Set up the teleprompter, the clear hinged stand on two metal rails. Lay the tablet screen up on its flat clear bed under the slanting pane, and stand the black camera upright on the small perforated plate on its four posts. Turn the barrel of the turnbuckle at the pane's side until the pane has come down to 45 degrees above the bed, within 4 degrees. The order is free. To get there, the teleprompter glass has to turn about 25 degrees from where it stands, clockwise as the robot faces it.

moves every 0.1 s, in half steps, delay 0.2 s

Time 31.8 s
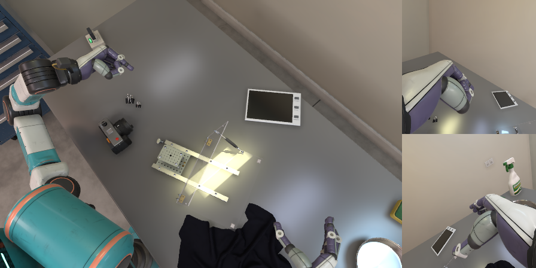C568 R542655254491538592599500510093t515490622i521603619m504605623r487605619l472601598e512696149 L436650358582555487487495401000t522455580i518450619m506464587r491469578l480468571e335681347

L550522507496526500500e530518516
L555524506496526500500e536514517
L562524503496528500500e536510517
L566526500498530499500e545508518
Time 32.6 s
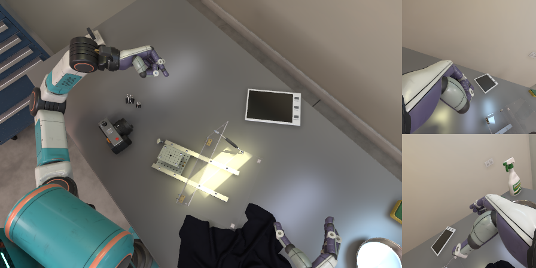C568 R542655254491538592599500510093t515490622i521603619m504605623r487605619l472601598e513696149 L460661359569555452449489415000t522455580i518450619m506464587r491469578l480468571e352687355

L583530487508526498500e557486514
L583532487511524497500e558480512
L580530488513522498500e558474509
L578532491514520499500e557468507
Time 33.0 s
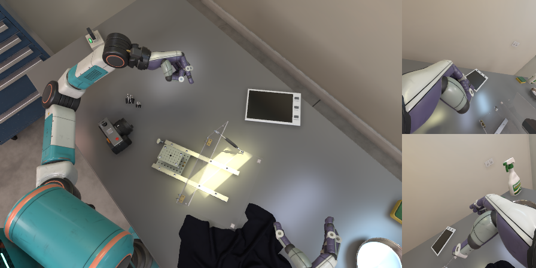C568 R542655254491538592599499510093t515490622i521603619m504605623r487605619l472601598e512696149 L475667357558555440433492427000t522455580i518450619m506464587r491469578l480468571e364685358

L574532494519518500500e552464504
L569532498522514499500e551462501
L562530505523510500500e550460498
L557526511526508500500e545454495
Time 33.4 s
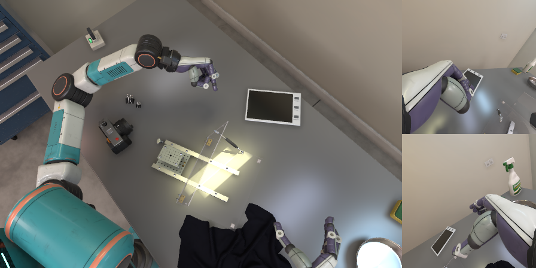C568 R542655254491538592599500510093t515490622i521603619m504605623r487605619l472601598e512696149 L495675354546563438420500440000t522455580i518450619m506464587r491469578l480468571e377678360

L550524519528508501500e540450492
L542520528529506502500e538452491
L536514534532502501500e532454489
L530508539532500501500e528452484
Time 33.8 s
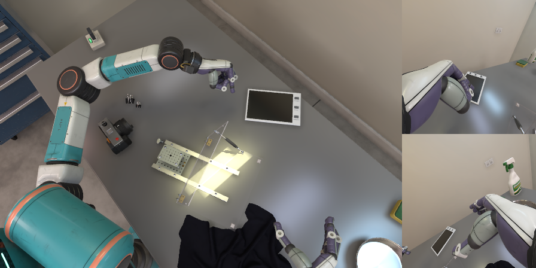C568 R542655254491538592599500510093t515490622i521603619m504605623r487605619l472601598e512695149 L508682357541575447415510448000t522455580i518450619m506464587r491469578l480468571e388668359

L522498541532500501500e528450484
L516496547532498501500e521458485
L511488547531498500500e517460484
R498498499 L505486545529498502500e514464485
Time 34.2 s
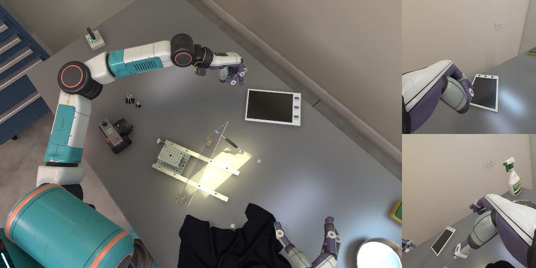C568 R542655254491538592599500510093t515490622i521603619m504605623r487605619l472601598e512695149 L515685367539586466414521454000t522455580i518450619m506464587r491469578l480468571e395658356

L505482541527498502500e515464483
L502482539522496502500e512468484
L498480534521496501500e507474488
R499498497 L498482527516498500500e505478489
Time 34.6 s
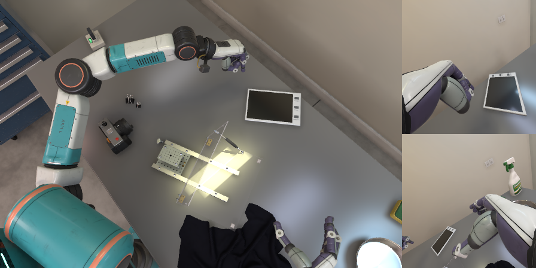C568 R542655254491538592599500510093t515490622i521603619m504605623r487605619l472601598e512695149 L517682378538591487414530459000t522455580i518450619m506464587r491469578l480468571e398650352

L496486521512498500500e504484493
R499500502 L496490514509498501500e500490496
L498496508504500500500e499496497
hold
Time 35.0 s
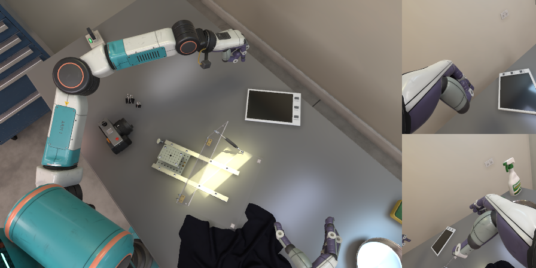C568 R542655254491538592599500510093t515490622i521603619m504605623r487605619l472601598e512695149 L517679384538592499415535461000t522455580i518450619m506464587r491469578l480468571e400645350

hold
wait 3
L499498497
hold
L498498499
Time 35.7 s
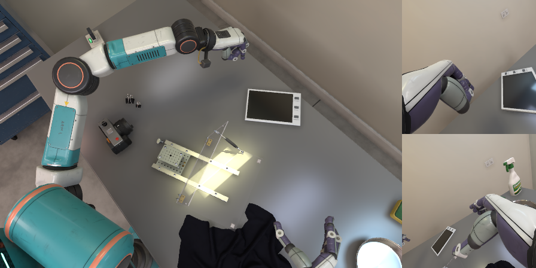C568 R542655254491538592599500510093t515490622i521603619m504605623r487605619l472601598e512695149 L516678386538593501415535462000t522455580i518450619m506464587r491469578l480468571e400645350

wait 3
Rt500497499i500504498m500502499
Rt500488497i500514493m500509496r500505498l500502499
Rt498480492i500520488m500518489r500515492l499507495
Rt501478486i500521483m500519486r500521486l498514488
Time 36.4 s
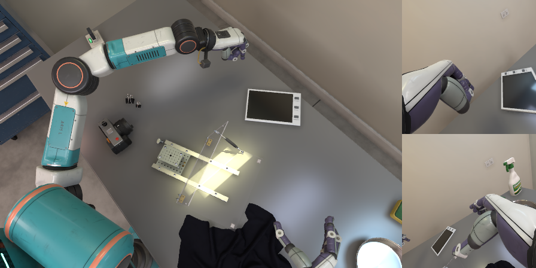C568 R542655254491538592599500510093t515490622i521603619m504605623r487605619l472601598e512695149 L516678385538593501415535462000t522455580i518450619m506464587r491469578l480468571e400645350

Rt500484487i500513488m500517486r500520484l497519481 L498498499
R498498496t500492491i500508491m500511490r500513487l498514485
Rt500497495i500503496m500506494 L500498500
R502500501r500503497l499503495
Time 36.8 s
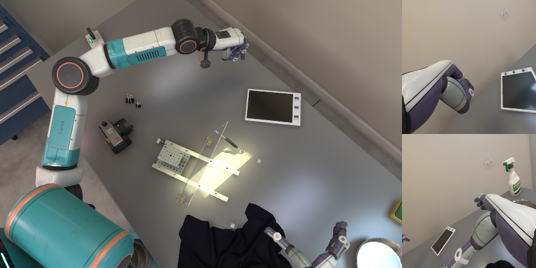C568 R542655254491538592599500510093t515468612i521626605m504624611r487623610l470612591e512695149 L516678385538593501415535462000t522455580i518450619m506464587r491469578l480468571e400645350

R501498503
R499500521494496494500 L497498501
R500502542486490484500l500501500
R502502562479484478500 L500500500
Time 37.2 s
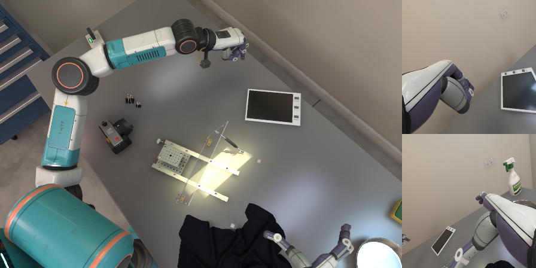C568 R542655254491538592599500510093t515463605i521630599m504632603r487632600l468623578e512695149 L516678385538593501415535462000t522455580i518450619m506464587r491469578l480468571e400645350

R501504578471480471500 L501500498
R500506589469476467500
R500506592469476467500
R502506588469478467500
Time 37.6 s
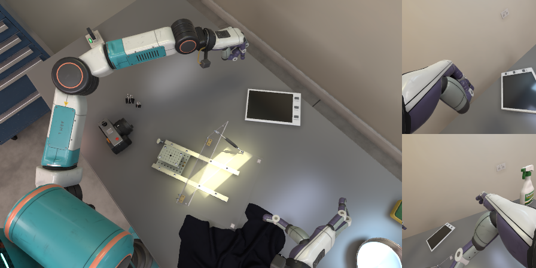C568 R542656265488551585597489521093t515463605i521630599m504632603r487633600l468624577e521693163 L516678385538592501415535462000t522455580i518450619m506464587r491469578l480468571e400645350

R504510585470478465500
R505516583470476465500
R507522581469478467500
R508528582469478467500
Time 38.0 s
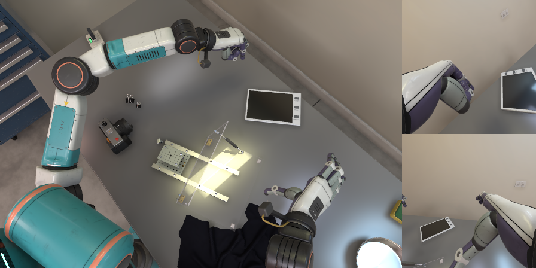C568 R543659287491576565584471546093t515463605i521630599m504632603r487633600l468624577e529690186 L516678385538593501415535462000t522455580i518450619m506464587r491469578l480468571e400645350

R508536582469478467500
R511542582470478465500
R512548580471476466500
R513556578470476468500
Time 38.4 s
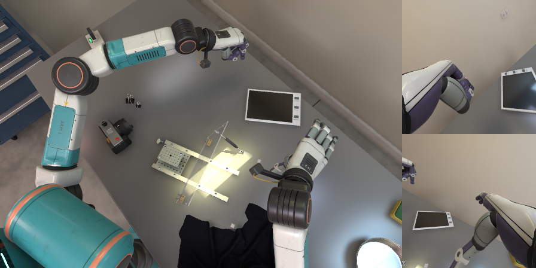C568 R545665303501589545568466565093t515463605i521630599m504632603r487633600l468624577e530685204 L516678385538593501415535462000t522455580i518450619m506464587r491469578l480468571e400645350

R515560579469478467500
R515566579469478467500
R515570579471478466500
R518572579471478466500
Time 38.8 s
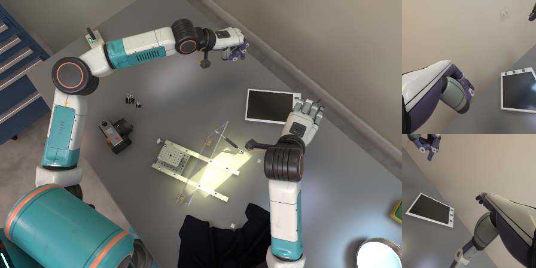C568 R549679322521595521542471586093t515463605i521630599m504632603r487633600l468624577e527683221 L516678385538593501415535462000t522455580i518450619m506464587r491469578l480468571e400645350

R518572579470478468500
R518570579472478469500
R516568578474478470500
R507562572480484476500
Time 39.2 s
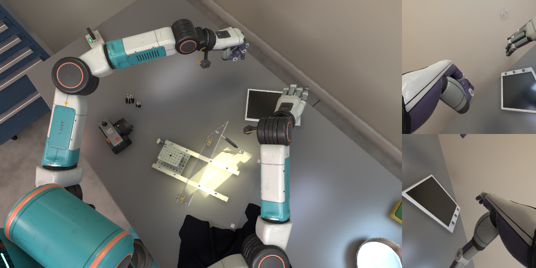C568 R553694340543590504520486597093t515463605i521630599m504632603r487633600l468624577e521682238 L516678385538593501415535462000t522455580i518450619m506464587r491469578l480468571e400645350

R495552565488490485500
R490540550
R491528534
R494516517
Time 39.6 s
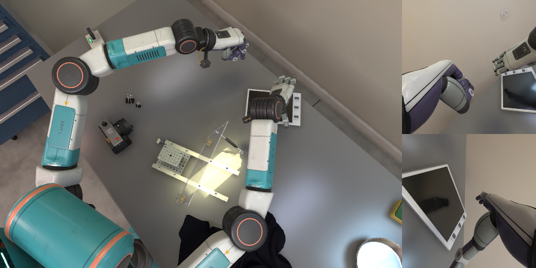C568 R555705354558582496507500600093t515463605i521630599m504632603r487633600l468624577e509681256 L516678385538593501415535462000t522455580i518450619m506464587r491469578l480468571e400645350

hold
hold
hold
R493524500501500498500
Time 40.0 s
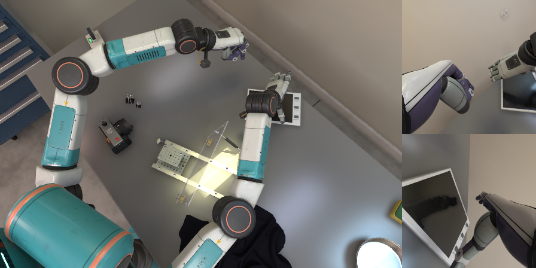C568 R554710361559581496506500600093t515463605i521630599m504632603r487633600l468624577e504682261 L516678385538593501415535462000t522455580i518450619m506464587r491469578l480468571e400645350

R486544503
R489546503
R495534501e502512497
R498518499
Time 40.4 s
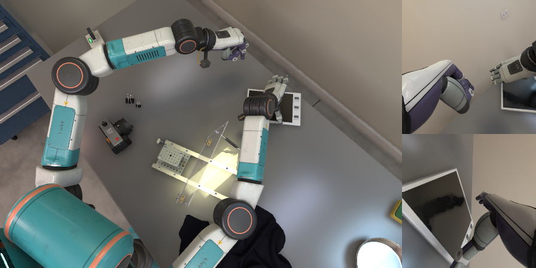C568 R553714361559581497506500600093t515463605i521630599m504632603r487633600l468624577e505685260 L516678385538593501415535462000t522455580i518450619m506464587r491469578l480468571e400645350

R501504498
hold
hold
Rt500501501i500498502m500498502r500497502l501499502
Rt500504503i500495505m500495505r500494505l502496505
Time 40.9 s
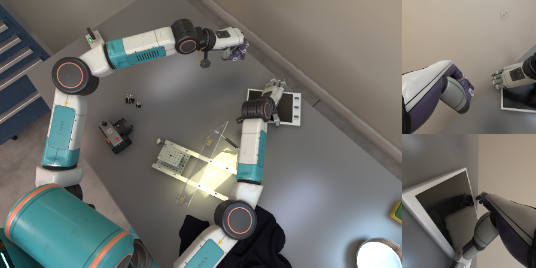C568 R552720361559581497506500600093t515463605i521630599m504632603r487633600l468624577e505687259 L516678385538593501415535462000t522455580i518450619m506464587r491469578l480468571e400645350

Rm500495505l501496505
Rt500505503i500495505m500495505r500496504l501497504
Rt500505503i500494504m500494504r500496504
Rt501506504i500494505m500494505r500496504l501499502
Rt501505504i500494504m500494504r500495504l501497504
